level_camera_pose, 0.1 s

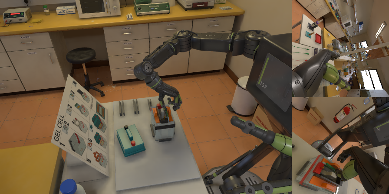R 86 630 705, 5 97 -25, 99 -3 10, 27, tips 15 25 124, 23 68 125, 6 68 126, -10 41 62, -22 40 57. L 136 281 198, -97 -17 18, 23 -33 92, 96, tips 15 12 123, 21 -106 124, 4 -106 125, -13 -107 122, -28 -104 102. Base. Camera 1586, -2 62 78, 100 4 0
R521658426505597475599497510027t500500500i500500500m500500500r500500500l500500500 L534570300403483518523467592096t500500500i500500500m500500500r500500500l500500500 B500500500

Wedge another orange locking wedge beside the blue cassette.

R521655426505597475599497510030t500497501r500500501l500501501
